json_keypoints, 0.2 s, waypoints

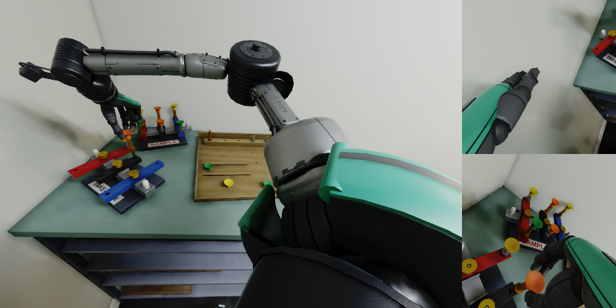R 605 -250 1046, 0 -1 -100, 62 -78 1, 27, tips 15 25 125, 24 67 125, 7 68 125, -10 43 56, -22 41 51. L 392 126 1190, 0 1 -100, -100 0 0, 29, tips 55 -104 74, 27 -143 97, 4 -154 102, -18 -145 97, -39 -121 88. Base. Head -55 31. Camera 111 -73 1303, 41 -70 -58, -81 -57 11
{"right": {"points": [604.8, -249.4, 1165.6, 590.2, -231.7, 1045.4, 619.5, -268.8, 1045.7], "thumb": [15.3, 24.8, 124.6], "index": [24.2, 66.7, 125.3], "middle": [6.5, 67.6, 125.4], "ring": [-10.4, 43.0, 55.8], "little": [-21.9, 41.5, 51.2]}, "left": {"points": [391.8, 124.5, 1310.5, 367.3, 125.6, 1190.5, 416.7, 125.7, 1190.5], "thumb": [55.3, -104.0, 74.0], "index": [26.9, -143.4, 96.9], "middle": [4.3, -153.5, 101.9], "ring": [-17.6, -145.0, 97.2], "little": [-39.3, -120.6, 88.3]}, "base": [0.0, 0.0, 0.000], "head": [-0.961, 0.550]}

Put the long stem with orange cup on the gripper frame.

{"right": {"points": [604.9, -250.7, 1162.2, 595.1, -237.4, 1042.2, 615.2, -262.8, 1042.1], "thumb": [16.0, 34.2, 122.7], "index": [22.9, 62.8, 124.5], "middle": [6.3, 62.1, 123.9], "ring": [-10.1, 42.5, 55.8], "little": [-21.2, 40.7, 51.9]}, "left": {"points": [391.3, 124.5, 1310.7, 366.8, 125.5, 1190.6, 416.3, 125.7, 1190.7], "thumb": [55.4, -104.0, 74.0], "index": [26.6, -142.7, 97.5], "middle": [4.3, -152.7, 102.7], "ring": [-17.6, -144.7, 96.9], "little": [-40.3, -122.9, 84.9]}, "base": [0.2, -0.1, 0.000]}
